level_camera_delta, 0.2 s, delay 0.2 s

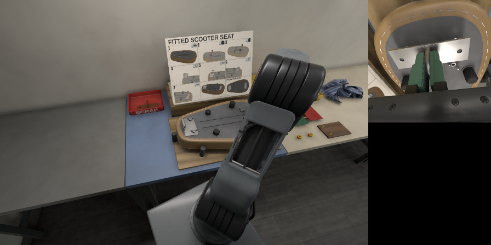R 333 498 512, -1 100 -1, 21 -1 -98, 7. Base. Camera 647, 0 77 64, 100 0 0

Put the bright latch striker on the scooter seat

R500523500501500500493 B500500500
